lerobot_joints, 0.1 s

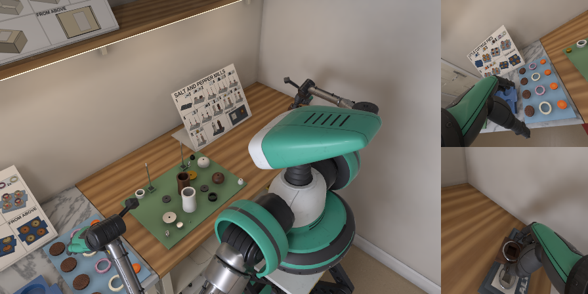R joints 76 91 -77 78 59 -58 81, 458 -706 92, 24 5 -97, 21 -98 0, 36, tips 14 11 124, 14 78 125, 6 45 62, -10 43 56, -22 42 51. L joints -3 56 56 126 64 -108 16, 342 480 239, 0 0 -100, -96 -26 0, 96, tips 15 12 123, 21 -106 124, 4 -106 125, -13 -107 122, -28 -104 102. Torso joints 259. Base. Camera -231 600 1037, 52 -55 -65, -73 -69 0
{"right_j1.pos": 75.7, "right_j2.pos": 91.3, "right_j3.pos": -76.8, "right_j4.pos": 78.2, "right_j5.pos": 59.0, "right_j6.pos": -58.1, "right_j7.pos": 80.9, "right_grip.pos": 37, "right_thumb_x.pos": 13.8, "right_thumb_y.pos": 10.7, "right_thumb_z.pos": 124.2, "right_index_x.pos": 14.5, "right_index_y.pos": 77.7, "right_index_z.pos": 125.4, "right_middle_x.pos": 6.3, "right_middle_y.pos": 45.1, "right_middle_z.pos": 62.3, "right_ring_x.pos": -10.5, "right_ring_y.pos": 42.7, "right_ring_z.pos": 55.8, "right_little_x.pos": -22.0, "right_little_y.pos": 41.6, "right_little_z.pos": 50.5, "left_j1.pos": -3.1, "left_j2.pos": 56.0, "left_j3.pos": 56.0, "left_j4.pos": 126.1, "left_j5.pos": 64.3, "left_j6.pos": -108.3, "left_j7.pos": 16.4, "left_grip.pos": 100, "left_thumb_x.pos": 15.1, "left_thumb_y.pos": 12.0, "left_thumb_z.pos": 123.1, "left_index_x.pos": 21.1, "left_index_y.pos": -105.7, "left_index_z.pos": 124.2, "left_middle_x.pos": 4.0, "left_middle_y.pos": -106.2, "left_middle_z.pos": 125.3, "left_ring_x.pos": -12.5, "left_ring_y.pos": -106.9, "left_ring_z.pos": 121.5, "left_little_x.pos": -28.1, "left_little_y.pos": -104.4, "left_little_z.pos": 102.2, "t1.pos": 259.1, "forward.pos": 0.0, "left.pos": 0.0, "turn_left.pos": 0.0}

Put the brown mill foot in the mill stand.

{"right_j1.pos": 74.5, "right_j2.pos": 88.1, "right_j3.pos": -76.2, "right_j4.pos": 65.9, "right_j5.pos": 61.4, "right_j6.pos": -54.6, "right_j7.pos": 75.5, "right_grip.pos": 21, "right_thumb_x.pos": 15.0, "right_thumb_y.pos": 33.7, "right_thumb_z.pos": 120.5, "right_index_x.pos": 16.9, "right_index_y.pos": 55.4, "right_index_z.pos": 121.3, "right_middle_x.pos": 6.3, "right_middle_y.pos": 45.2, "right_middle_z.pos": 62.2, "right_ring_x.pos": -10.2, "right_ring_y.pos": 42.5, "right_ring_z.pos": 55.9, "right_little_x.pos": -21.6, "right_little_y.pos": 41.6, "right_little_z.pos": 50.5, "left_j1.pos": -3.1, "left_j2.pos": 56.0, "left_j3.pos": 56.0, "left_j4.pos": 126.1, "left_j5.pos": 64.3, "left_j6.pos": -108.3, "left_j7.pos": 16.4, "left_grip.pos": 100, "left_thumb_x.pos": 15.0, "left_thumb_y.pos": 12.0, "left_thumb_z.pos": 123.1, "left_index_x.pos": 21.1, "left_index_y.pos": -105.7, "left_index_z.pos": 124.2, "left_middle_x.pos": 4.0, "left_middle_y.pos": -106.2, "left_middle_z.pos": 125.3, "left_ring_x.pos": -12.6, "left_ring_y.pos": -106.9, "left_ring_z.pos": 121.5, "left_little_x.pos": -28.2, "left_little_y.pos": -104.4, "left_little_z.pos": 102.2, "t1.pos": 259.1, "forward.pos": 0.0, "left.pos": 0.0, "turn_left.pos": 0.0}
